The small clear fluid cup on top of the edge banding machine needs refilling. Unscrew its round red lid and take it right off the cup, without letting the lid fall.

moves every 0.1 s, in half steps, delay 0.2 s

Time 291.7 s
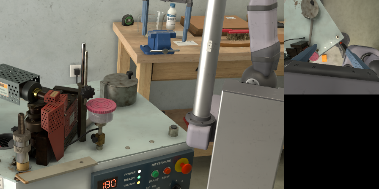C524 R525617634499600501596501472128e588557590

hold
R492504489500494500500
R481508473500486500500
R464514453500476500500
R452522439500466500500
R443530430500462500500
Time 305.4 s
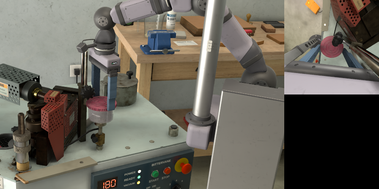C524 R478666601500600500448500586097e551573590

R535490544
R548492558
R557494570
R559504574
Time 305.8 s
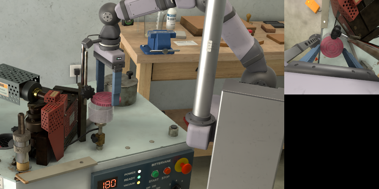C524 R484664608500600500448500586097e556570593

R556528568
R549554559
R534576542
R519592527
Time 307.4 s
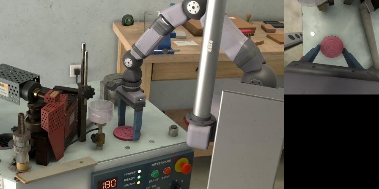C524 R501709629500600501448500586097e547581607

R500506500498500499525
hold
hold
hold
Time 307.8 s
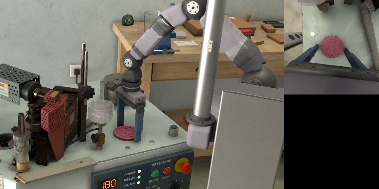C524 R501710629500600500448500586122e547582607

R501496498
R500478500
R500456500
R500428500
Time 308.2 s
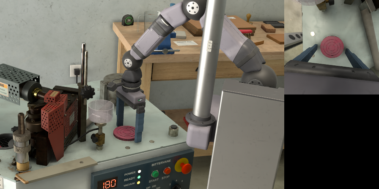C524 R501706629500600500448500586122e548581606

R501412498
R500420500
R500440500500498500500
R500468500
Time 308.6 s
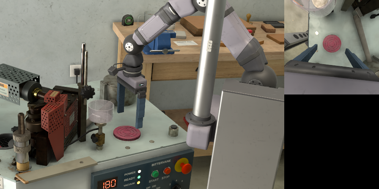C524 R501691629500600500448500586122e555573603

R500490500500500500500
hold
hold
hold
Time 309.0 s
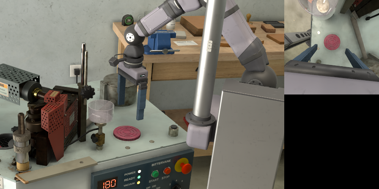C524 R501687629500600500448500585122e557571602

hold
hold
hold
hold
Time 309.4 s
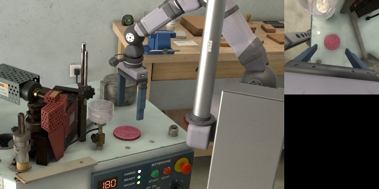C524 R501687629500600500448500585122e557571602

hold
hold
hold
hold
